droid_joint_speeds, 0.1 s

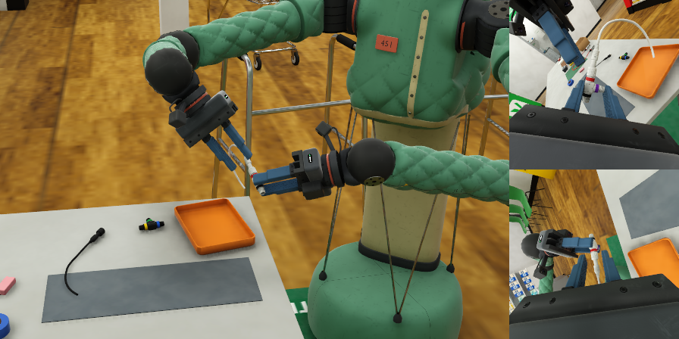R joints 83 29 -69 67 114 -84 15, 958 -81 231, -11 65 -75, 35 -68 -64, 28. L joints 64 29 -58 85 102 -40 -93, 949 -33 183, 32 -90 -30, -62 4 -78, 35. Torso joints 577. Camera 2025 480 785, -81 -40 -43, -45 89 1

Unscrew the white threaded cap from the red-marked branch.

[-0.15, 0.08, 0.12, 0.06, 0.24, 0.10, 0.42, 0.74, 0.00, 0.00, 0.00, 0.00, 0.00, 0.00, 0.01, 1.00, -0.002]
